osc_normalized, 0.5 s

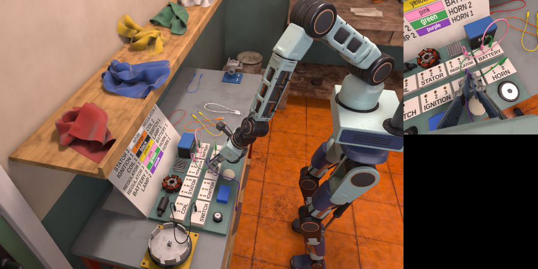R 519 244 871, 52 -14 -84, -17 -98 6, 8. Base. Camera 333 1026 1721, 21 -72 -66, -97 -25 -3

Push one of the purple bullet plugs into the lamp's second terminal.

[-0.003, 0.002, -0.048, 0.000, 0.000, 0.000, 0.93, 0.000, 0.000, 0.000]
